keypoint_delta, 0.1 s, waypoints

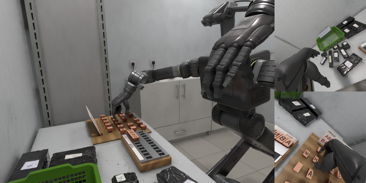R -103 331 900, 0 100 0, -93 0 -38, 23, tips 15 21 124, 15 73 125, 6 43 74, -10 41 66, -22 39 60. L 186 78 364, 0 100 0, 92 0 38, 96, tips 15 12 123, 21 -106 124, 4 -106 125, -13 -107 122, -28 -104 102. Base. Camera 415, -1 21 98, 100 5 0

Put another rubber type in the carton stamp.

R481508543495499499503499504t500500500i500499500m500500499r500500500l500500500 L500501499500500500500499500 B500500500
